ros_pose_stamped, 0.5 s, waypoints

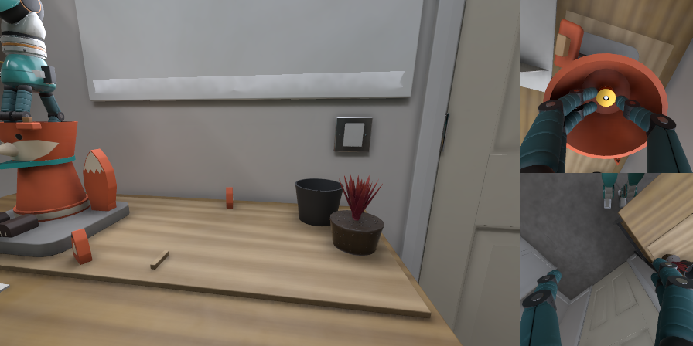R 418 -135 407, 0 0 -100, 0 100 0, 126, tips 0 -75 146, 12 74 147, -12 74 147. L 200 716 187, -1 0 -100, 65 76 -1, 25, tips 0 22 145, 12 -21 146, -12 -21 146. Base. Head 46 13. Camera 173 67 226, 68 70 -22, 72 -70 0
right_pose: {position: {x: 0.4181, y: -0.1348, z: 0.4071}, orientation: {x: 0.001, y: 1.000, z: 0.000, w: 0.001}}
right_gripper: {position: 0.1261}
right_thumb: {thumb_x: 0.0000, thumb_y: -0.0749, thumb_z: 0.1456}
right_index: {index_x: 0.0115, index_y: 0.0736, index_z: 0.1467}
right_middle: {middle_x: -0.0115, middle_y: 0.0736, middle_z: 0.1467}
left_pose: {position: {x: 0.2000, y: 0.7158, z: 0.1871}, orientation: {x: -0.346, y: -0.938, z: 0.001, w: 0.006}}
left_gripper: {position: 0.0252}
left_thumb: {thumb_x: 0.0000, thumb_y: 0.0216, thumb_z: 0.1454}
left_index: {index_x: 0.0115, index_y: -0.0205, index_z: 0.1465}
left_middle: {middle_x: -0.0115, middle_y: -0.0208, middle_z: 0.1463}
base: {forward: 0.0000, left: 0.0000, turn_left: 0.000}
head: {pan: 0.800, tilt: 0.226}

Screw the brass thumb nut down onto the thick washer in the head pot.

right_pose: {position: {x: 0.4182, y: -0.1349, z: 0.4070}, orientation: {x: 0.001, y: 1.000, z: 0.000, w: 0.001}}
left_pose: {position: {x: 0.2001, y: 0.7156, z: 0.1864}, orientation: {x: 0.245, y: -0.970, z: -0.002, w: 0.006}}
left_thumb: {thumb_x: 0.0000, thumb_y: 0.0210, thumb_z: 0.1459}
left_index: {index_x: 0.0115, index_y: -0.0199, index_z: 0.1463}
left_middle: {middle_x: -0.0115, middle_y: -0.0210, middle_z: 0.1462}
base: {forward: 0.0001, left: 0.0000, turn_left: 0.000}
head: {pan: 0.798, tilt: 0.226}
